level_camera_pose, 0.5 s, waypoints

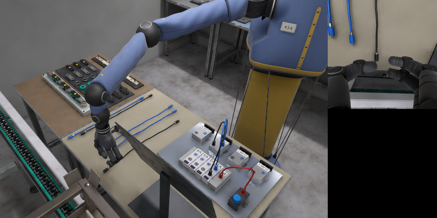R -244 1001 806, 2 100 -9, 74 -7 -67, 23, tips 0 -23 158, 15 22 160, -15 22 160. Base. Camera 1087, 1 65 76, 100 -2 0
R439750451502600491574493433023t500500500i500500500m500500500 B500500500

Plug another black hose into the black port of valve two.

R432752447496600495580500440023
